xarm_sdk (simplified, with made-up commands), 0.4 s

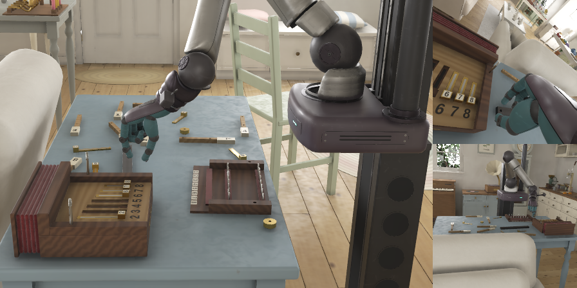R 502 85 887, 7 -2 -100, 95 -30 8, 10, tips 15 29 124, 15 65 126, 7 43 72, -10 41 63, -22 40 57. Base. Camera 397 1419 1431, -5 -93 -36, -100 4 2
arm.set_servo_cartesian([501.9, 85.5, 887.2, 175.5, -0.1, 72.6])
arm.set_gripper_position(85)
arm.move_thumb(15.0, 29.5, 124.3)
arm.move_index(15.1, 65.0, 125.6)
arm.move_middle(6.8, 43.2, 72.2)
arm.move_ring(-10.0, 40.5, 63.2)
arm.move_little(-21.7, 39.7, 56.9)
base.move(0.0, 0.0, 0.0)

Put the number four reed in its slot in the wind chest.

arm.set_servo_cartesian([476.9, -58.3, 893.4, 177.4, -0.2, 48.5])
arm.set_gripper_position(91)
arm.move_thumb(15.1, 28.8, 124.2)
arm.move_index(14.9, 64.9, 125.6)
arm.move_middle(5.8, 43.0, 73.8)
arm.move_ring(-10.0, 40.7, 65.1)
arm.move_little(-21.4, 39.6, 58.5)
